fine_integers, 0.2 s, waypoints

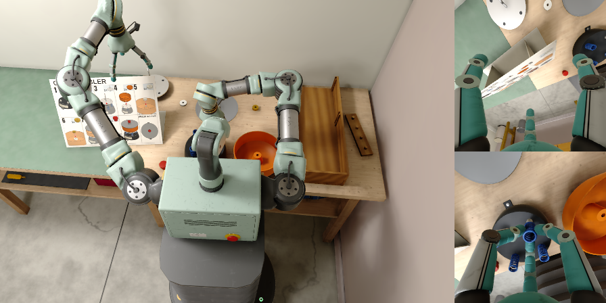R 416 33 123, 11 -8 -99, -83 -56 -5, 18, tips 0 -18 147, 15 8 147, -14 8 146. L 544 361 339, 0 0 -100, 0 -100 0, 142, tips 0 82 147, 71 -41 147, -71 -41 147. Base. Camera -434 -81 1238, 56 4 -83, 5 -100 -2
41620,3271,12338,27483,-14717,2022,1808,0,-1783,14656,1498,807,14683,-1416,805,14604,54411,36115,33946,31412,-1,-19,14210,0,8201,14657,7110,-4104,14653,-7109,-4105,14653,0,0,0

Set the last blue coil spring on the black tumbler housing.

41658,2982,12313,27490,-14721,2017,337,0,-399,14038,-106,-291,13765,43,-41,13742,54407,36117,33946,31421,1,-3,14210,0,8201,14656,7110,-4104,14653,-7109,-4105,14653,12,-7,4
